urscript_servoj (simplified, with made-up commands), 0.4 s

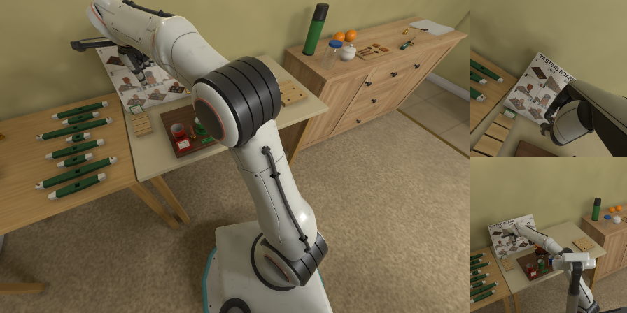R joints -34 26 68 -37 54 19, 720 386 208, 12 1 -99, 98 18 12, 1, tips 22 50 176, 23 83 178, 9 62 105, -14 57 94, -30 56 84. Torso joints 358. Base. Camera 13 146 614, 57 -10 -82, -17 -99 0
servoj([-0.5897, 0.4605, 1.1928, -0.6454, 0.9434, 0.3256])
rq_move(253)
set_thumb([0.022, 0.050, 0.176])
set_index([0.023, 0.083, 0.178])
set_middle([0.009, 0.062, 0.105])
set_ring([-0.014, 0.057, 0.094])
set_little([-0.030, 0.056, 0.084])
set_torso([0.358])
set_base([0.000, 0.000, 0.0000])

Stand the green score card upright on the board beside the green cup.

servoj([-0.6631, 0.6970, 0.9521, -0.7084, 0.9627, 0.4113])
rq_move(254)
set_index([0.022, 0.083, 0.178])
set_ring([-0.014, 0.057, 0.093])
